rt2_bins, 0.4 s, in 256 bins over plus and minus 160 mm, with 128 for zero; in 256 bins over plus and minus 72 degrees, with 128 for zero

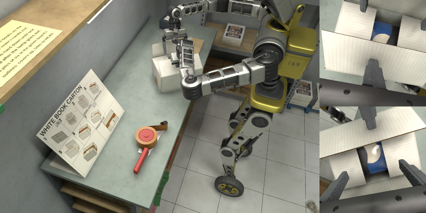R 518 -48 197, -15 19 -97, 79 62 0, 110. L 468 43 171, 29 -35 -89, -76 -65 0, 0. Base. Camera 130 1109 1082, 26 -61 -75, -92 -39 0

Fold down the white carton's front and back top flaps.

0 132 133 168 136 139 85 0 119 171 119 128 128 128 255 128 128 128
